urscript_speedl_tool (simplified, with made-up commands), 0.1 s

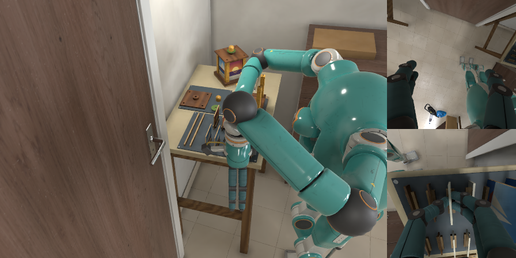R 117 1086 1107, -7 100 2, -95 -7 30, 0, tips 0 -11 144, 12 6 146, -12 6 146. L 70 694 582, 0 100 1, 7 -1 100, 126, tips 0 75 145, 12 -74 147, -12 -74 147. Base. Camera 1111, -4 66 75, 100 5 0

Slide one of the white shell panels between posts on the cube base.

right: speedl(in_tool([0.000, 0.000, 0.000, 0.00, 0.00, 0.00]), a=5)
right: rq_move(255)
right: set_thumb([0.000, 0.000, 0.000])
right: set_index([0.000, 0.000, 0.000])
right: set_middle([0.000, 0.000, 0.000])
left: speedl(in_tool([0.000, 0.000, 0.000, 0.00, 0.00, 0.00]), a=5)
left: rq_move(0)
left: set_thumb([0.000, 0.000, 0.000])
left: set_index([0.000, 0.000, 0.000])
left: set_middle([0.000, 0.000, 0.000])
set_base([0.000, 0.000, 0.00])
